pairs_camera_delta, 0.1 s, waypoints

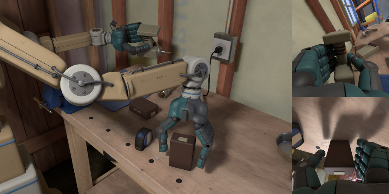R 120 170 818, -8 96 26, 94 16 -31, 103, tips 0 -66 180, 43 63 184, 14 63 184, -14 63 184, -43 63 184. L 4 -269 1239, 95 15 -26, -26 84 -48, 33, tips 0 33 180, 43 -25 184, 14 -25 184, -14 -25 184, -43 -25 184. Camera 621, -1 -87 -50

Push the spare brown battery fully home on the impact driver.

R: position x=-1 y=+0 z=+2 rotation rx=-4.6 ry=-1.3 rz=+1.2 grip=+1 thumb thumb_x=+0 thumb_y=-2 thumb_z=+0 index index_x=+0 index_y=+0 index_z=+0 middle middle_x=+0 middle_y=+0 middle_z=+0 ring ring_x=+0 ring_y=+0 ring_z=+0 little little_x=+0 little_y=+0 little_z=+0 | L: position x=+0 y=-2 z=-2 rotation rx=+0.1 ry=+0.1 rz=+0.1 grip=-15 thumb thumb_x=+0 thumb_y=-24 thumb_z=-8 index index_x=+0 index_y=+11 index_z=-3 middle middle_x=+0 middle_y=+10 middle_z=-3 ring ring_x=+0 ring_y=+10 ring_z=-3 little little_x=+0 little_y=+11 little_z=-3
